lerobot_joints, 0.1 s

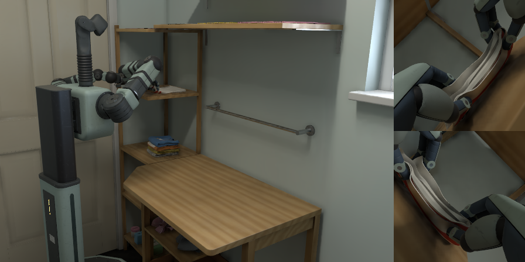R joints 125 -5 81 98 82 48 7, 543 104 406, 68 9 -72, 71 14 69, 0, tips 15 38 102, 18 51 106, 4 47 104, -11 43 103. L joints 92 75 105 116 26 4 -82, 561 212 403, 57 -37 -74, -60 42 -68, 0, tips 14 -37 101, 17 -51 105, 3 -49 105, -11 -45 102. Torso joints 738. Base. Camera -862 -1540 726, 71 66 -25, 68 -73 1
{"right_j1.pos": 125.0, "right_j2.pos": -5.4, "right_j3.pos": 80.6, "right_j4.pos": 98.4, "right_j5.pos": 82.0, "right_j6.pos": 47.7, "right_j7.pos": 7.0, "right_grip.pos": 0, "right_thumb_x.pos": 14.8, "right_thumb_y.pos": 38.2, "right_thumb_z.pos": 101.9, "right_index_x.pos": 18.3, "right_index_y.pos": 50.7, "right_index_z.pos": 106.0, "right_middle_x.pos": 3.5, "right_middle_y.pos": 46.9, "right_middle_z.pos": 103.9, "right_ring_x.pos": -10.8, "right_ring_y.pos": 43.1, "right_ring_z.pos": 102.6, "left_j1.pos": 92.4, "left_j2.pos": 75.1, "left_j3.pos": 104.8, "left_j4.pos": 115.8, "left_j5.pos": 26.2, "left_j6.pos": 4.5, "left_j7.pos": -82.4, "left_grip.pos": 1, "left_thumb_x.pos": 14.4, "left_thumb_y.pos": -36.9, "left_thumb_z.pos": 101.4, "left_index_x.pos": 16.6, "left_index_y.pos": -50.8, "left_index_z.pos": 105.0, "left_middle_x.pos": 3.5, "left_middle_y.pos": -49.2, "left_middle_z.pos": 104.6, "left_ring_x.pos": -10.9, "left_ring_y.pos": -45.0, "left_ring_z.pos": 101.9, "t1.pos": 737.9, "forward.pos": 0.0, "left.pos": 0.0, "turn_left.pos": 0.0}

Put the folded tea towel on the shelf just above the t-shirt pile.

{"right_j1.pos": 125.4, "right_j2.pos": -5.7, "right_j3.pos": 79.9, "right_j4.pos": 98.5, "right_j5.pos": 81.6, "right_j6.pos": 47.3, "right_j7.pos": 7.4, "right_grip.pos": 0, "right_thumb_x.pos": 15.1, "right_thumb_y.pos": 52.3, "right_thumb_z.pos": 94.9, "right_index_x.pos": 16.8, "right_index_y.pos": 35.2, "right_index_z.pos": 99.6, "right_middle_x.pos": 3.2, "right_middle_y.pos": 43.4, "right_middle_z.pos": 102.2, "right_ring_x.pos": -10.8, "right_ring_y.pos": 43.9, "right_ring_z.pos": 102.6, "left_j1.pos": 92.3, "left_j2.pos": 75.2, "left_j3.pos": 104.7, "left_j4.pos": 116.0, "left_j5.pos": 26.1, "left_j6.pos": 4.4, "left_j7.pos": -82.4, "left_grip.pos": 0, "left_thumb_x.pos": 15.4, "left_thumb_y.pos": -49.3, "left_thumb_z.pos": 95.8, "left_index_x.pos": 16.8, "left_index_y.pos": -38.3, "left_index_z.pos": 100.4, "left_middle_x.pos": 3.8, "left_middle_y.pos": -44.6, "left_middle_z.pos": 102.3, "left_ring_x.pos": -10.8, "left_ring_y.pos": -44.6, "left_ring_z.pos": 101.7, "t1.pos": 737.5, "forward.pos": -0.1, "left.pos": -0.1, "turn_left.pos": 0.0}
